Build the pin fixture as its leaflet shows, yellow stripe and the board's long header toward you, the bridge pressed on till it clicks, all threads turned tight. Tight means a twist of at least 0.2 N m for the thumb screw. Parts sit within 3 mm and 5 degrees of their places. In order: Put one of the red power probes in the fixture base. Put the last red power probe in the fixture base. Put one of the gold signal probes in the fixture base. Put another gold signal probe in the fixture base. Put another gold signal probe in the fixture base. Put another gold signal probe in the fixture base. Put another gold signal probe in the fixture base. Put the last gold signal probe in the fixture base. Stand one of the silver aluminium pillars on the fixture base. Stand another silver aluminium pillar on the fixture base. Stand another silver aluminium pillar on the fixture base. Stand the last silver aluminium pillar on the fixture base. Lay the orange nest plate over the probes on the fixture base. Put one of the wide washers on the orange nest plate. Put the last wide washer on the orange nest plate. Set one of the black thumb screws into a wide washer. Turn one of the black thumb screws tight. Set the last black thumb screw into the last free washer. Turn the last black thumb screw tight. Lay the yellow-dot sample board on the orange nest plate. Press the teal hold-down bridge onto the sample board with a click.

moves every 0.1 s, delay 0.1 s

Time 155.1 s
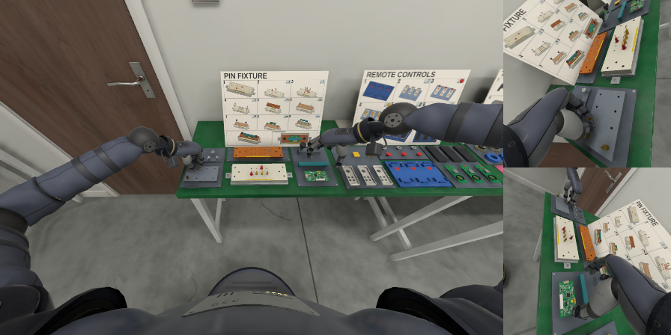C552 R558609342500600500418500557074t515502625i523591625m507591625r490540566l478539559e624529273 L445628351500600501430500429000t515463624i517445626m506457568r490460561l479460555e374580275 E500552

L500495500m500500497l500500498
L500490500m500500497r500499497l500499498
L500482499
L502476499m500499498r500499498l500499498
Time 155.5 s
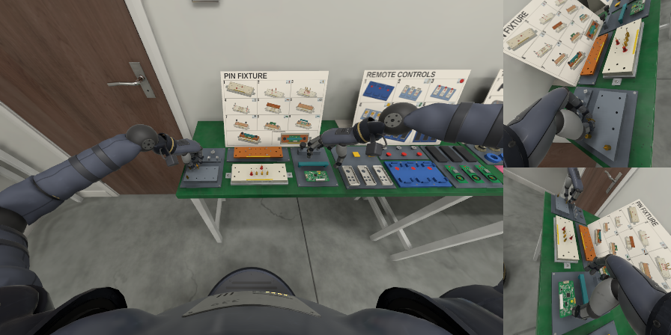C552 R558609342500600500418500557074t515502625i523591625m507591625r490540566l478539559e624529273 L446624350500600501430500429000t515464624i516446625m507457565r490459558l478459553e374578275 E500552

L509475500
L518479500
L530488500m500499499r500499499
L539496501e519505524
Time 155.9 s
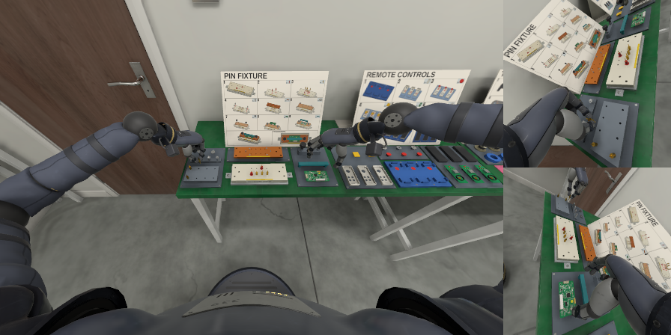C552 R558609342500600500418500557074t515502625i523591625m507591625r490540566l478539559e624529273 L453615351500600501430500429000t515464624i516446625m507455564r490459557l478459551e377578281 E500552

L547499500e525507528
L551500500r500498499e530509529
L552500499
L551500500
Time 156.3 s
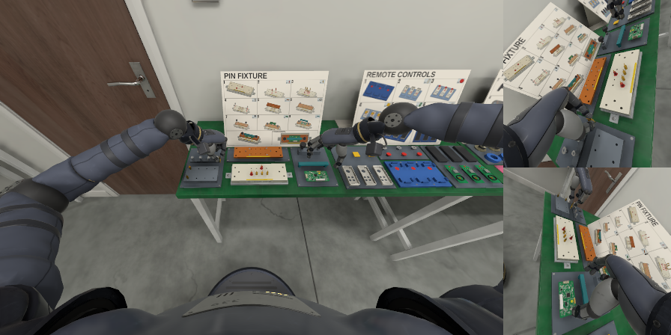C552 R558609342500600500418500557074t515502625i523591625m507591625r490540566l478539559e624529273 L474615350500600500430500429000t515464624i516446625m507455563r490457556l478459551e389581293 E500552

L551500500
L551500500
L551500499
L549499499
